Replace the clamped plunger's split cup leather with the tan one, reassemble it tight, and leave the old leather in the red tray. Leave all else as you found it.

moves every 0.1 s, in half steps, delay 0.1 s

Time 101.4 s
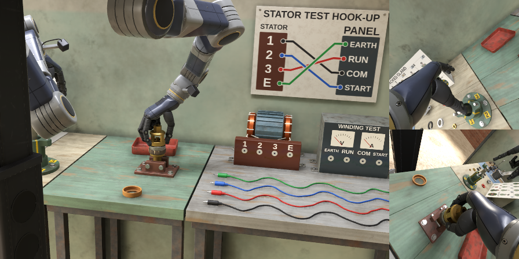C517 R474614594500600500406500465039t516520624i524573625m506574625r490543556l478541551e512523545 L393584604500600500480500402096t515512623i524395624m506394625r490460566l479461559e415578525

R497500500500428500500
R497500500500470500500
hold
hold
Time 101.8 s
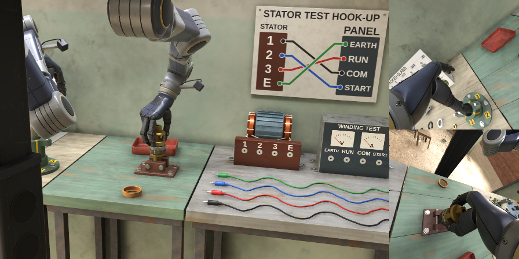C517 R474614594500600499436499423039t515520624i524573625m506574625r490543556l478541551e495529551 L393585604500600500480500402096t515512623i524395624m506394625r490460566l479461559e415578525

R499500498502502499500t503534489i497482495m500482494
R499500498502504499500t501516497i499492499m500492498
Rt500499500i500501500m499500500
R499500498501506502500t500498500i500502500m500502500
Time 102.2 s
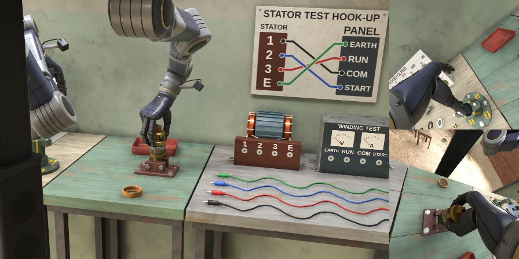C517 R474614594501600500435500424040t515519624i524573625m506574625r490543556l478541551e496528551 L393584604500600500480500402096t515512623i524395624m506394625r490460566l479461559e415578525

R499500498501516502500t500498500i500503500m500503500
R499498498500528500500t500497500i500503500m500503500
R500496500500558500500t501491500i500509500m500509500r500499502l500499502
R499496498503588500500t501491500i499510500m500509500r500500504l500498505
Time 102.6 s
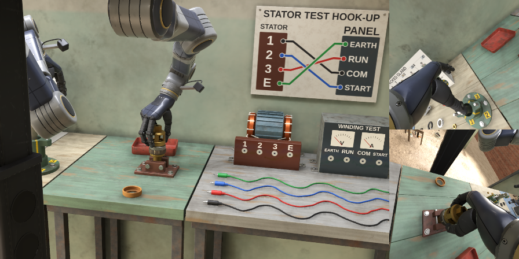C517 R474614595501600500427500432046t514516624i525576625m506578625r490543556l478541551e500527550 L393585604500600500480500402096t515512623i524395624m506394625r490460566l479461559e415578525

R499498496501600502500i499507500m500506500r500499504l500499504
R499496496501602502500t500498500i499502500m500501500r500497504
R500496497501602502500r500497504l500500502
R499498498501602502500r500499504e548452461
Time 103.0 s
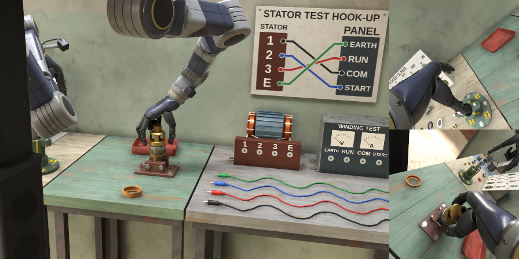C517 R474614595501600500400501506062t515508624i523585625m506585625r490541561l478540555e524519536 L393584604500600500480500402096t515512623i524395624m506394625r490460566l479461559e415578525

R496498498501602502500r500501503
R496498498501596502500r500500502l501500502
R499498498502566499500r500500502
R499498498502536499500
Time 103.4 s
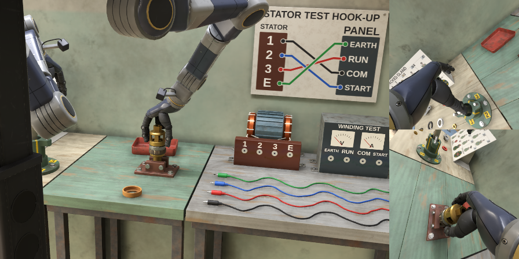C517 R474614595500600500430500571062t515508624i523585625m506585625r490540565l478540557e524505536 L393584604500600500480500402096t515512623i524395624m506394625r490460566l479461559e415578525

R499500498500522500500l500500501
R500500497500520500500
R499498498500518500500l500499501
R496498498501518502500
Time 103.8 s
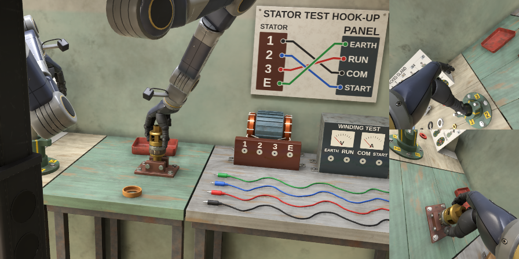C517 R474614595500600500443500582062t515508624i523585625m506585625r490540566l479540559e521502538 L393584604500600500480500402096t515512623i524395624m506394625r490460566l479461559e415578525

R499498498502520499500e491498508
R500498497500520497500
R499502496499520498500
R499500498500524500500
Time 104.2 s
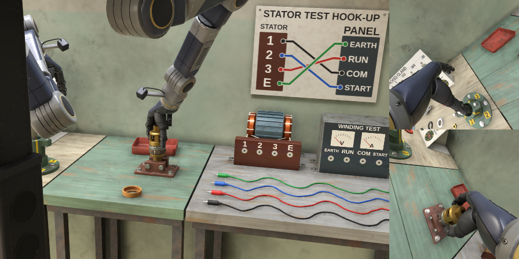C517 R474614595500600500455500589062t515508624i523585625m506585625r490540566l479539559e519500539 L393584604500600500480500402096t515512623i524395624m506394625r490460566l479461559e415578525

R498498501501552502500e489506509
R498498501501584502500e505536503
R497500497500598500500e517580496 Le504498502
R501500494499600498500e509604498
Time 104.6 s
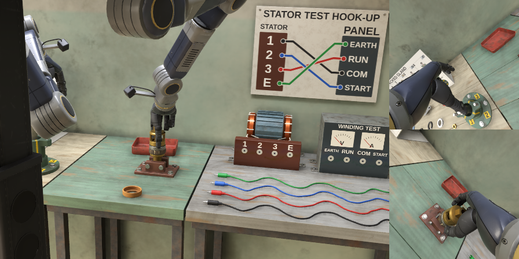C517 R474614595499600501494499600062t515508624i523585625m506585625r490540566l479539559e518503541 L393584604500600500480500402096t515512623i524395624m506394625r490460566l479461559e415578525

R501502494499602498500
R502500499500602500500e450564530
R497500500500602500500
R496498501500602500500e433548531
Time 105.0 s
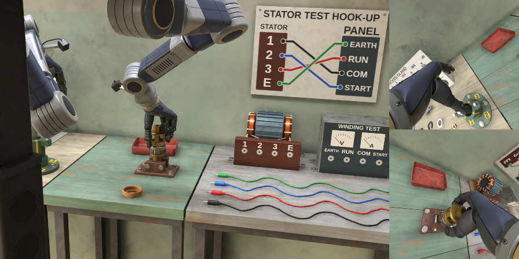C517 R474614594500600500565500576062t515508624i523585625m506585625r490540566l479539559e515521543 L393584604500600500480500402096t515512623i524395624m506394625r490460566l479461559e416577525

R497498500502602499500
R500498500502602499500e434536523
R500500497500602500500e435524521
R500498500500600500500
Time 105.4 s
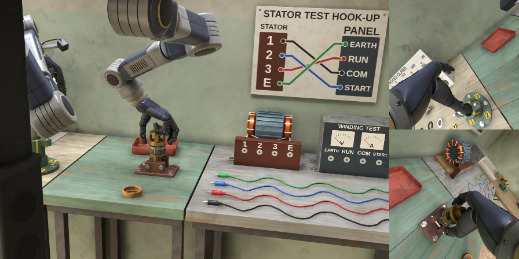C517 R474614595500600500600500507062t515508624i523585625m506585625r490540566l479539559e501530549 L393585604500600500480500402096t515512623i524395624m506394625r490460566l479461559e415577525

R500498500500600500500
R500500497500594500500e447520507
R500500497500560500500
R500500497500522500500
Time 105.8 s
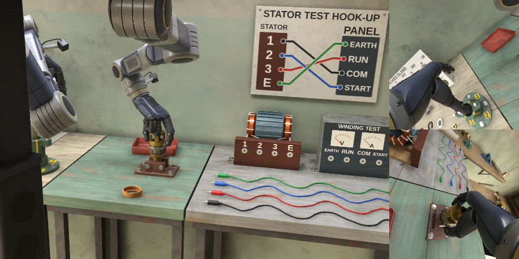C517 R474614595500600500577500436062t515508624i523585625m506585625r490540566l479539559e489536551 L393584604500600500480500402096t515512623i524395624m506394625r490460566l479461559e416578525

hold
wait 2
R502498499
R502498499
R502498499
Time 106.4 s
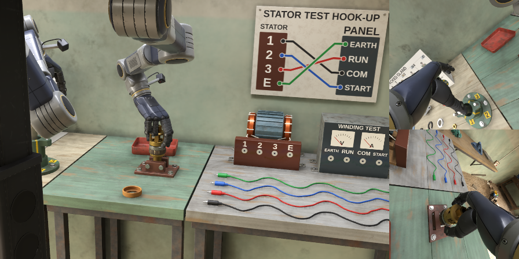C517 R474614595500600500570500429062t515508624i523585625m506585625r490540566l479539559e487536551 L393585604500600500480500402096t515512623i524395624m506394625r490460566l479461559e416578525

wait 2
R500498497t500504500i500497500m500497500
Rt500512500i500489500m500488500
Rt500505500i500498500m500498500r500500499
Rt500501500i500499500m500498500r499500500
Rt500503500i500495500m500496500r499500500
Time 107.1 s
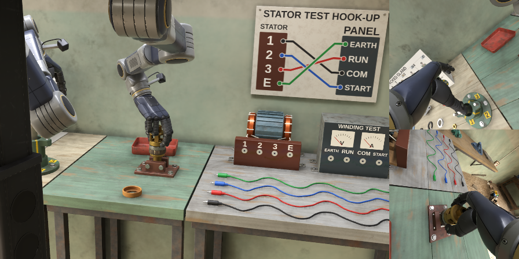C517 R474614595500600500570500429047t515516624i523578626m506577626r490540566l479539559e488536551 L393584604500600500480500402096t515512623i524395624m506394625r490460566l479461559e416578525

Ri500495500m500495500r500500501
Ri500495500m500495500r501500500
Rm500498499
Rt501511498i500494499m500494498r500500498l500501499
Rt501520496i499490498m500490497r500500497l501500497
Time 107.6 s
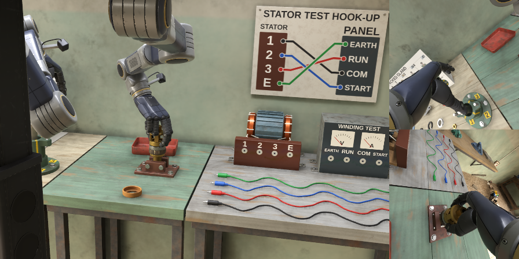C517 R474614595500600500570500429041t515518624i524574625m506575625r490540565l478539559e488536551 L393584604500600500480500402096t515512623i524395624m506394625r490460566l479461559e416578525

R500498497500498500500t501523495i499489498m500488497l501501497
R500498497500484500500t501523495i499488498m500487497r500500497
R500496497500468500500t501521495i499489498r500500497l501500498
R500496497502440499500t501519496i499490498m500489497l500500498
R502496499502412499500t500516497i499492499m500491498r500500497l500500498e545478495
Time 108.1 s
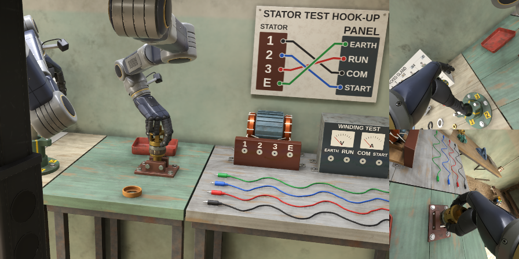C517 R474614595500600500579500438040t516519624i524573625m506574625r490540562l479540556e489536551 L393585604500600500480500402096t515512623i524395624m506394625r490460566l479461559e416578525

R502496499500402500500t500514498i499494499m500493498r500500497l500500498e552466494
R502498499500400500500t500512498i499495499l500501498
R502498499500400500500t500509498i500496499m500495498r500501497l500501498e556464486
R500498497500400500500t500508499i500497500m500496499
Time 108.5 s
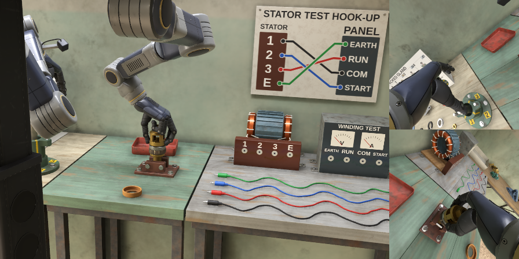C517 R474614595500600500600500506041t516518625i523573625m506574625r491540559l479540553e501530549 L393585604500600500480500402096t515512623i524395624m506394625r490460566l479461559e416578525

R500498497500400500500i500498500r499501499l500501499e561454477
R500498497500400500500t499513498i499496499m500495499r499502499
R502498499500400500500t499514498i499495499e559460465
R502498499500400500500t498513498e568470453
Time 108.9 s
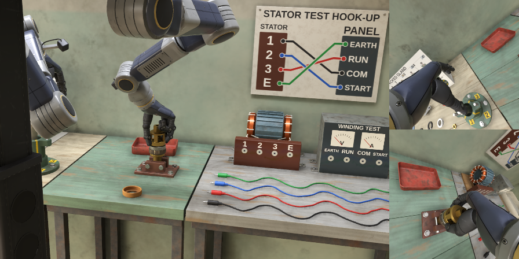C517 R474614595500600500560500580041t517518624i524573625m506574625r490542557l478541552e517518542 L393584604500600500480500402096t515512623i524395624m506394625r490460566l479461559e415577525

R503498497500400500500r500501499l500500499e565482447 Le503500503
R503498497501400502500t498512498
R502500499501402502500e510436490
R503500500500406500500t497509498i500495499
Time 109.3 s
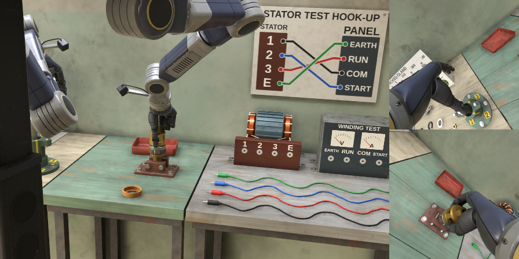C517 R473614594501600500496500600041t517519625i524574626m506575626r490543556l478542551e526513534 L393584604500600500480500402096t515512623i524395624m506394625r490460566l479461559e416577525

R503498500500428500500
R503498503501456502500t497509498i499494499m500493498
R503498503501470502500t498511498i499493499m500492498e482488512
R504498502500474500500t499514498i499493499m500491498e492500506
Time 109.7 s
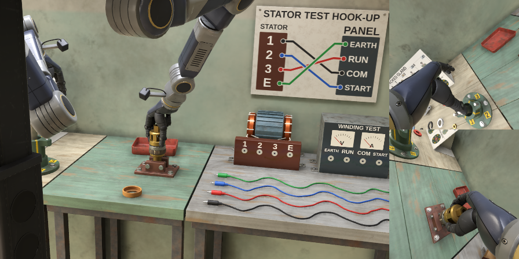C517 R473614594500600500444500583041t516519624i524574625m506575626r490543556l478541551e521501538 L393585604500600500480500402096t515512623i524395624m506394625r490460566l479461559e416577525

R504498502498474501500t499515497i499492499
R504498502498474501500
R501498502500472500500t498512498m500491498
R500498503502450499500t498510498i499492499m500492498e503528503
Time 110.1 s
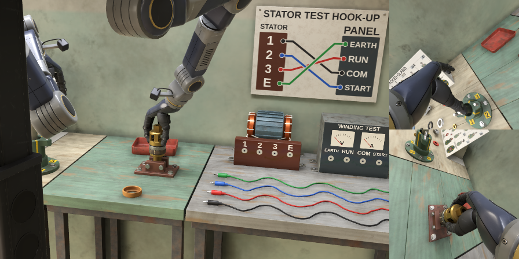C517 R474614594500600500425500566040t516520624i524575626m506576626r490543556l478541551e520501539 L393584604500600500480500402096t515512623i524395624m506394625r490460566l479461559e416577525

R498498504500422500500t498509499i499493499e508556501
R500498503500406500500t499509498i500495499m500494498e501578504 Le503500503
R503498503500400500500i500496499e484592513
R503500503499400498500t499509499m500495499
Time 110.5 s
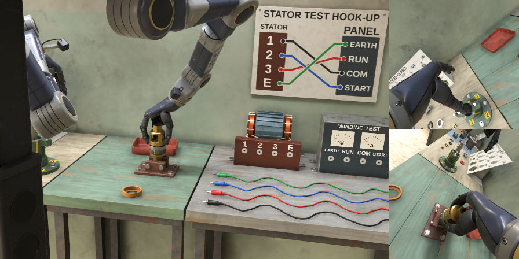C517 R473614594500600500402500520041t515518624i524573626m506575626r490543556l478541551e521511539 L393584604500600500480500402096t515512623i524395624m506394625r490460566l479461559e416578526

R501500502499402498500t499510498i499495499m500493498
R500498503502400499500t499513498i499492499m500490498e402554550
R500500503502400499500t500514498i499491499
R498500501500432500500
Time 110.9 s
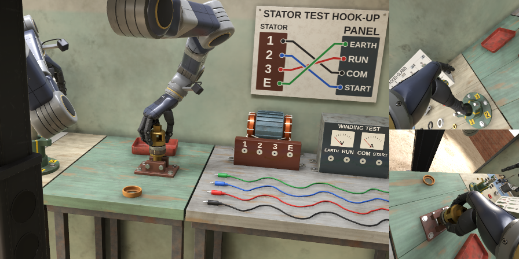C517 R474613594500600500416500446041t515519624i524574625m506576625r490543556l478541551e507525547 L393585604500600500480500402096t515512623i524395624m506394625r490460566l479461559e416578525

R497498500500472500500t500513498
Rt500511498i499493499m500492498
Rt499509499i499495499m500494499
Rt499507499i499496499m500495499
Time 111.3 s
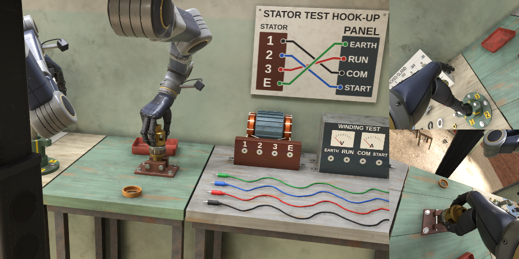C517 R474613594500600500437500422040t515519624i524574626m506575626r490543556l478541551e496528551 L393584604500600500480500402096t515512623i524395624m506394625r490460566l479461559e416578525

R500500500502502499500t500503500i500498500m500498500
R500500500502504499500t501500500i501500500m500500499
R500500500500512500500t500498500i500501500m500501500
R500498500500522500500t500497500i500502500m500502500
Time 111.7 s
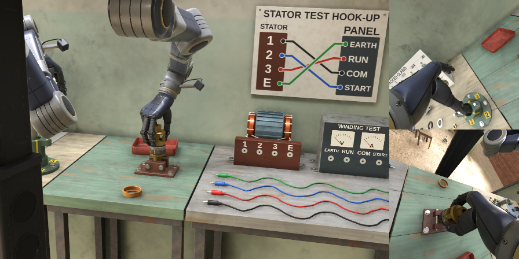C517 R474613594500600500436500423042t515518625i524575626m506576626r490543556l478541551e497528551 L393584604500600500480500402096t515512623i524395624m506394625r490460566l479461559e416578525

R499498498500550500500t500496500i499503500m500503500
R499498498502582499500t500491500i499510500m500509500r500499502l500499501
R499498498501598502500i499510499m500507499r500498506l501498505
R499498496501602502500i500507500r500499505l500499504
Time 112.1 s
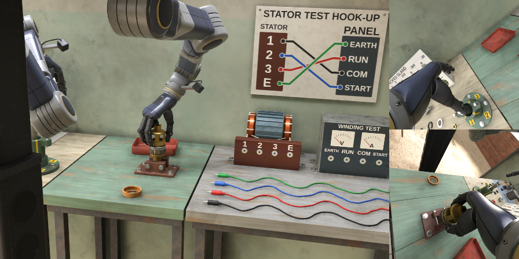C517 R474614595501600500412501452051t515514625i524580626m506581626r490543556l478541551e509525546 L393585604500600500480500402096t515512623i524395624m506394625r490460566l479461559e416578525

R499496496501602502500t500498500i500501500r500499503l501498504
R497496497501602502500r500500502l500499504e559458452
R496498498501602502500i500498500m500499501r500500502l501499504
R496498498501602502500r500500502l500501503
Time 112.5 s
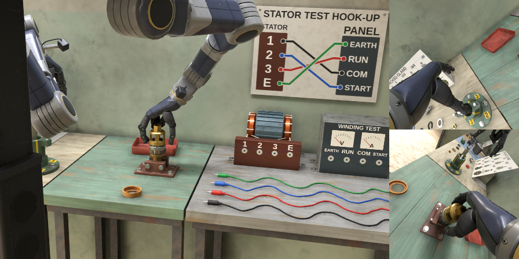C517 R474613595501600500404501528062t515508625i524586626m506586625r490541561l478539556e526517534 L393584604500600500480500402096t515512623i524395624m506394625r490460566l479461559e416578525

R496498498501580502500m500499500r500500502l501500502
R499498498502548499500r500500502l500500501
R499500498502530499500r500500502
R499498498501526502500
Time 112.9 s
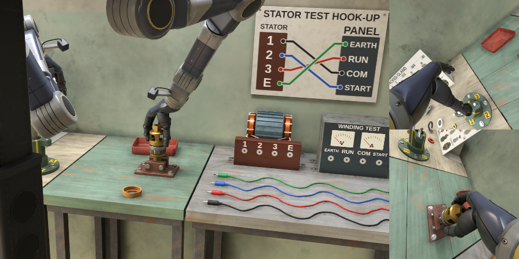C517 R474613595500600500438500578061t515508625i524585626m506584625r490541564l479539560e523502537 L393584604500600500480500402096t515512623i524395624m506394625r490460566l479461559e416578525

R499498498501526502500r500499501
R496498498500526500500r500499501e480488513
R497498500500526497500e492500506
R500500497499536498500
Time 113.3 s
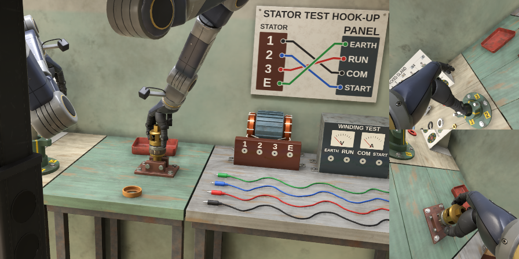C517 R474613595499600501452499588061t515508625i524585626m506584625r490540566l478539560e519500539 L393584604500600500480500402096t515512623i524395624m506394625r490460566l479461559e416578525

R500500497500564500500e493514508
R497500500501588502500e507550502
R497500497500598500500e523596494
R501500494499602498500e504610499
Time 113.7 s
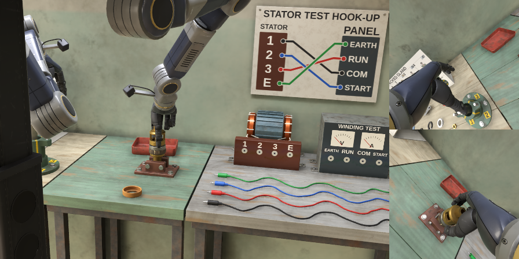C517 R474613595499600501496499600061t515508625i524585626m506585625r490540566l478539560e520505540 L393584604500600500480500402096t515512623i524395624m506394625r490460566l479461559e416578526

R502500496499604498500
R499500498500602500500e445558534
R496500501500602500500
R497498503502604499500e433546531
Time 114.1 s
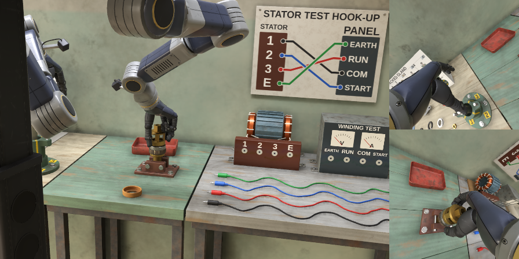C517 R474613594500600500568500574061t515508625i524585626m506585625r490540566l478539560e516523542 L393584604500600500480500402096t515512623i524395624m506394625r490460566l479461559e415578525

R498498501502604499500
R499498498502602499500e432530524
R500500497500602500500
R500498500500602500500e437522514
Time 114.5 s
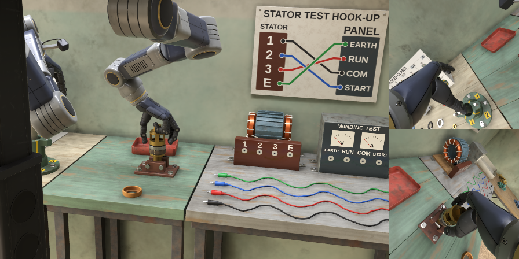C517 R474613595500600500600500494061t515508625i524585626m506585625r490540566l478539560e498534549 L393584604500600500480500402096t515512623i524395624m506394625r490460566l479461559e416578525

R499500498500600500500
R499500498502590499500
R500500497502552499500
R503498497500516500500
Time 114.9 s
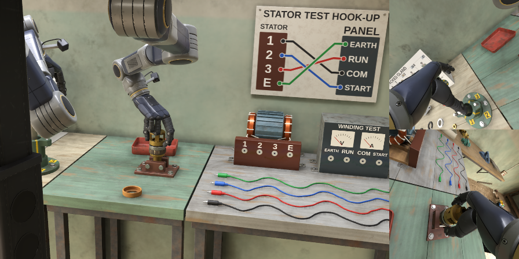C517 R474614595500600500575500434061t515508625i524585626m506585625r490540566l478539560e489537551 L393585604500600500480500402096t515512623i524395624m506394625r490460566l479461559e415578525

hold
hold
Rt500504500i500496500m500495500
Rt500511500i500489500m500489500
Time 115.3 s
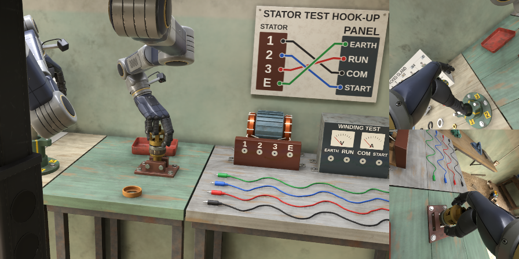C517 R474613594500600500570500429061t515508625i524585626m506585625r490540566l478539560e488537551 L393584604500600500480500402096t515512623i524395624m506394625r490460566l479461559e415578525

Rt500511500i500489500
Rt500504500i500495500m500495500
Rt500499500i500499500
Rt500508499i499496499m500496499r500500499l501501499
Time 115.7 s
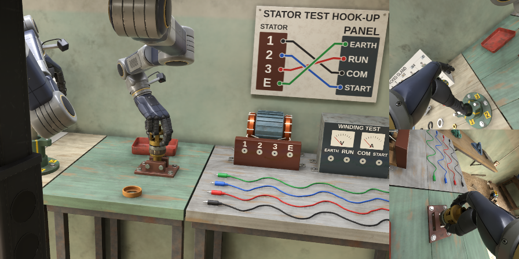C517 R474613595500600500570500429045t515516625i524575626m506576625r490540566l478539560e488537551 L393584604500600500480500402096t515512623i524395624m506394625r490460566l479461559e415578525

Rt501517497i499491498m500492498r500500497l501500497
Rt502523495i499488498m500489497l501500497
R499498498500496500500i499489498r500500497l501500497
R500498497500482500500t502522495i499487498m499487497r500500497l501500497
R500496497502462499500t501519496i499488498m499488497e520488499
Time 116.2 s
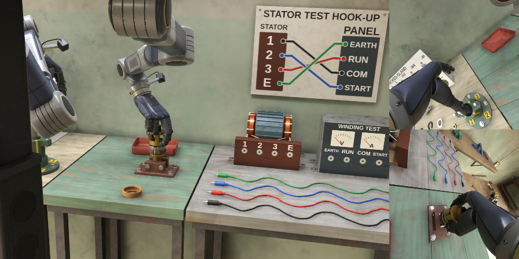C517 R474614595500600500575500433040t516519624i524573625m506574625r490540562l479539556e489537551 L393585604500600500480500402096t515512623i524395624m506394625r490460566l479461559e415578525

R502496499502434499500t500515498i499491499m500491498r500500497l500500498
R500496500500410500500t499510499i499494499m501494499r500500497l500500498
R500498500500400500500t499508499i499496499m501495499l500500498e555468492
R499498498500400500500t499507499m500496499r500501498l500501498
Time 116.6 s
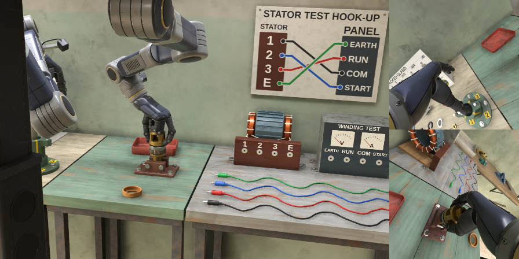C517 R474613595500600500598500480041t515518625i524573626m506574626r490540559l479539553e496535550 L393584604500600500480500402096t515512623i524395624m506394625r490460566l479461559e415578525

R500498497500400500500t500506499i499497499l500501499
R500498497500400500500t500505499i500498500m500497499r499502500l500502500e562460478
R500498497500400500500r499501501l500501501
R500498497500400500500t499510499i500496500m500496499e560456470
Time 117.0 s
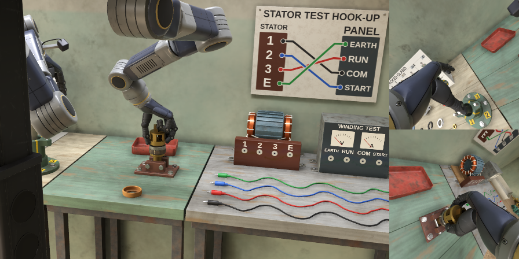C517 R474613595500600500584500555042t516516625i524573626m506574625r490541558l479541552e509526546 L393584604500600500480500402096t515512623i524395624m506394625r490460566l479461559e416578525

R500498497500400500500t499514498i499494499m500494499r500501499e558452466
R500498497500400500500t498514498l500500499
R502498499498402501500t498512498m500493498r500501498l500501498e559470452
R502500499498404501500t497509499i499495499m501494499r500501498e535454470 Le501498502
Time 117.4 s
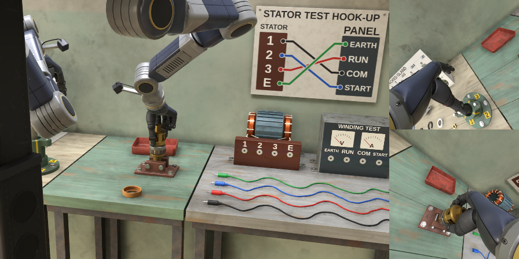C517 R474613595501600500521500598041t516518625i524573626m506574626r490542558l478541552e522516539 L393584604500600500480500402096t515512623i524395624m506394625r490460566l479461559e416578525

R503500497501402502500t497507499m501495499r500501499e499432498
R503500497501406502500t497506499i499495499r500500501l501499501
R504498499500432500500t497505499i499496499m500495499r500499502l501499502
R503498500500458500500t498504499r500499502
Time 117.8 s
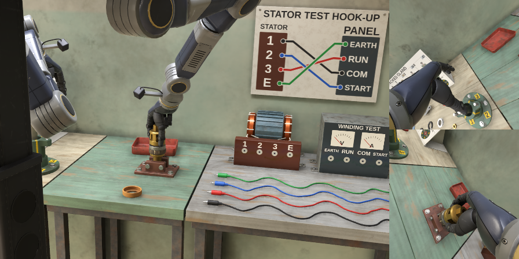C517 R474613594501600500452500588041t515518625i524574626m507575626r490543557l478541552e523504536 L393585604500600500480500402096t515512623i524395624m506394625r490460566l479461559e415577525

R501498502501470502500t498506499i499494499e485490510
R503498500500472500500t499509499i499493499m500492498e495504504
R504500499498472501500t500513498i499492499m500491497r500501499l500500499
R503500500498472501500i499491499r500501498
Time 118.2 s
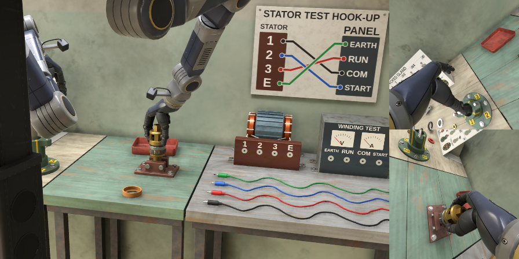C517 R474613594500600500431500573041t514519624i524574626m506575626r490542559l479541553e520500539 L393584604500600500480500402096t515512623i524395624m506394625r490460566l479461559e416578525

R501498502500464500500t500510499i499491499m500491498l500501498e498512504
R500498503500436500500t500509499i499492499m500492498e504540505
R500498503500410500500t500508499i499493499m500493498r500501499e505566503
R501498502500402500500t500507499i499496499m500495499e495586509 Le500502503
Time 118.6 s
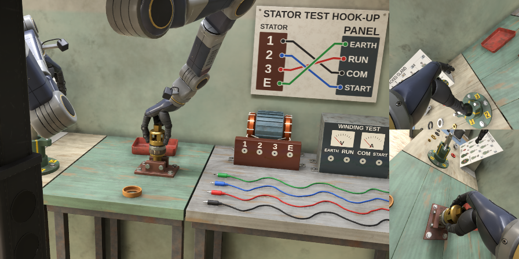C517 R473613594500600500404500529041t515518625i524573626m506574626r490543557l478542551e521508539 L393584604500600500480500402096t515512623i524395624m506394625r490460566l479461559e415578525

R501500502500400500500t500505499r500500501l500499501e473590517
R504500502499400498500t499504499i500497499m500496499r500499502l501499502
R503500500499400498500i500496499r500498503l501499503
R501500502502400499500t499507499i499493499m500493498
